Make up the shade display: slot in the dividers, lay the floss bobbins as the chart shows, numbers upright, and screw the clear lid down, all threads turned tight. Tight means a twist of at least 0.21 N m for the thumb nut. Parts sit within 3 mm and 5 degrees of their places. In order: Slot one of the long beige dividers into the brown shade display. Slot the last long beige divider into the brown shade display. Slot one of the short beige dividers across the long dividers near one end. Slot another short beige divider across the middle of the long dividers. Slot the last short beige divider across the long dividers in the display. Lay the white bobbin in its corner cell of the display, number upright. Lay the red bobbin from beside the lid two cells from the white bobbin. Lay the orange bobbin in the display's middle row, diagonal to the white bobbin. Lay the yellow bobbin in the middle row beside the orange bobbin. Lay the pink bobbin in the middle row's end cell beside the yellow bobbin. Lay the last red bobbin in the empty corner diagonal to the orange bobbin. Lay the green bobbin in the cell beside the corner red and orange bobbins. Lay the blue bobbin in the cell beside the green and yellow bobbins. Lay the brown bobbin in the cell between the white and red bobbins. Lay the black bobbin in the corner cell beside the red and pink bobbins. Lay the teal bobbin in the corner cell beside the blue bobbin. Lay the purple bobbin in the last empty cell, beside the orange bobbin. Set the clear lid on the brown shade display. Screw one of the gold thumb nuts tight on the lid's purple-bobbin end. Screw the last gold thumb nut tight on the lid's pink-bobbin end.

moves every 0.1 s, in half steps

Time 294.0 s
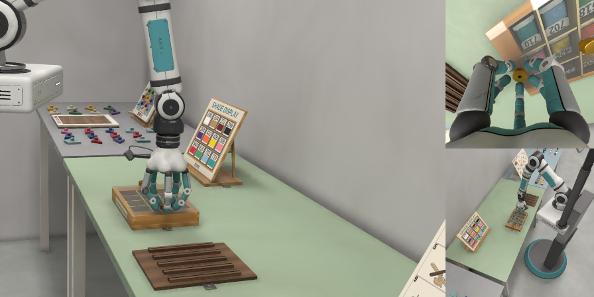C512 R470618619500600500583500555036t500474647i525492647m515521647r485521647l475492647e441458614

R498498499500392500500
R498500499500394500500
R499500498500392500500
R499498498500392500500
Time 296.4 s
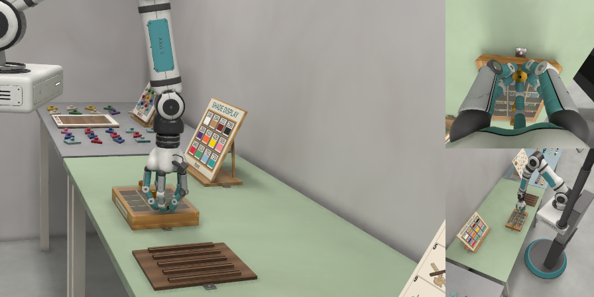C512 R470618619500600500416500554024t500480647i518493648m513516648r489516647l481494647e441458614

R499500498501606498500t500510495i485506492m490488492r507490493l513504493
R499498498501608498500i485506492m490488492l513504493
R498498499500608500500
R498498499500608500500i486505492
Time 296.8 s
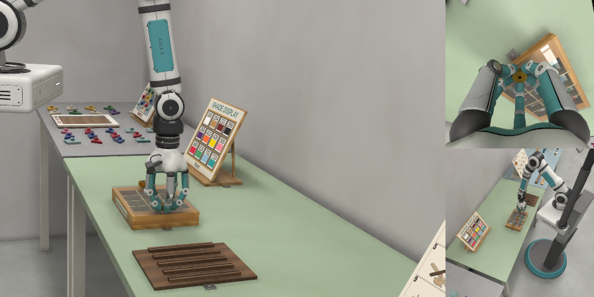C512 R470619619500600500480500598022t500481647i517494647m512515647r489515646l482494647e441458614

R498498499500608500500
R498498499500608500500
R499498498500608500500
R499498498501608498500
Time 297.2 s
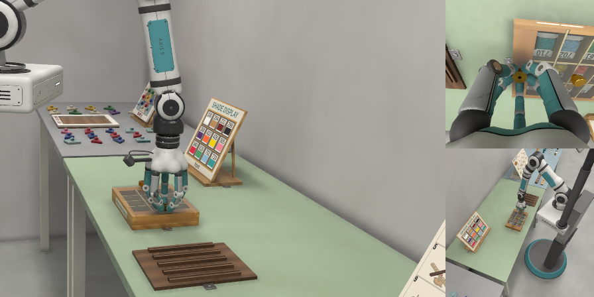C512 R469619619500600500557501582022t500481647i517494647m512515647r489515646l482494647e441458614

R499498498501608498500
R499498498500608500500
R501498498502608501500
R499498498500608500500l512505494
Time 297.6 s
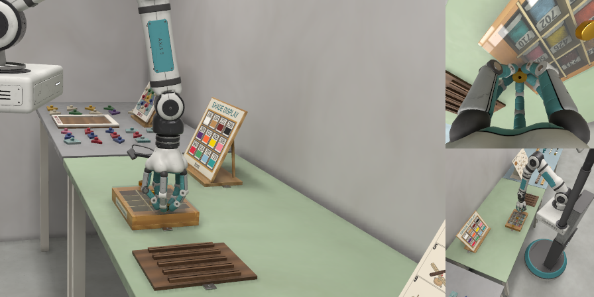C512 R469619619500600500599500517022t500481647i517494647m512515647r489515646l482494647e441458614

R499498498500608500500
R499498498500608500500
R499498498501608498500
R499498498501608498500
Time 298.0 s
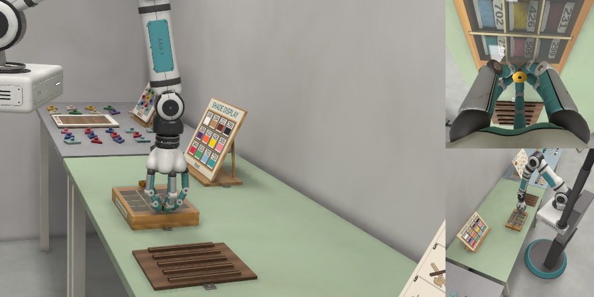C512 R469619619500600500581500441022t500481647i517494647m512515647r489515646l482494647e441458614

R499498498500608500500
R499498498500608500500
R499498498500608500500
R499498498500608500500
